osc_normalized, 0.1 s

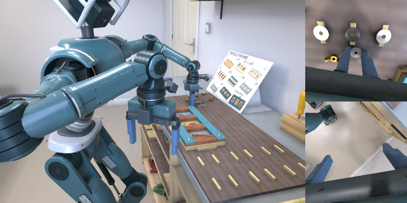R 300 -331 194, 0 1 -100, 94 -34 0, 110. L 436 402 24, 0 1 -100, 16 -99 -1, 24. Base. Camera 368 -844 515, -12 92 -36, 99 12 -2

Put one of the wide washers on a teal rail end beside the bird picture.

[0.000, 0.000, 0.000, 0.000, 0.000, 0.000, -1.00, 0.000, 0.000, 0.000, 0.000, 0.000, 0.000, 0.61, 0.000, 0.000, 0.000]
